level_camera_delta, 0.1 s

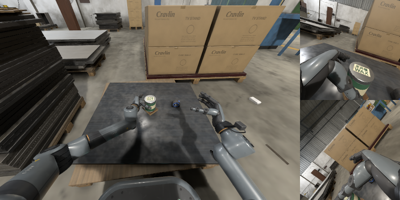R 238 341 359, -77 -3 63, 63 -5 77, 96, tips 17 -13 122, 29 106 124, 6 107 125, -18 107 121. L -34 532 560, 64 58 50, 54 13 -84, 96, tips 17 22 117, 30 -112 121, 6 -114 122, -19 -113 118. Camera 778, 0 68 74, 100 0 0

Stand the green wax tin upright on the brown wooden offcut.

R500500500 L469480476500500500500t500499500i500498498m500498499r500498499
